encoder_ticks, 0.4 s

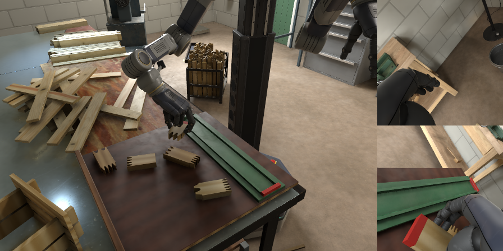R joints 97 36 -68 76 70 -92 -91, 345 -430 96, -1 0 -100, 52 85 0, 41, tips 15 17 125, 24 73 125, 6 73 125, -10 41 57, -22 41 51. L joints -45 43 20 98 -29 -102 10, 509 12 325, 0 0 -100, -100 0 0, 96, tips 15 12 123, 21 -106 124, 4 -106 125, -13 -107 122, -28 -104 102. Torso joints 709. Base. Camera 1075 -525 599, -82 14 -56, 19 98 -3
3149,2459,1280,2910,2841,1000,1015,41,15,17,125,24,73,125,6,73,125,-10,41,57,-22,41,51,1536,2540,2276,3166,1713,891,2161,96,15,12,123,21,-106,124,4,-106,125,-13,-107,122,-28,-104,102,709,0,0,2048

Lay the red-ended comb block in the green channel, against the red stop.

3046,2154,1453,3126,2453,1178,1475,26,17,38,120,23,62,123,6,62,122,-10,43,56,-21,41,51,1535,2540,2276,3166,1712,892,2162,96,15,12,123,21,-106,124,4,-106,125,-13,-107,122,-28,-104,102,709,0,0,2048
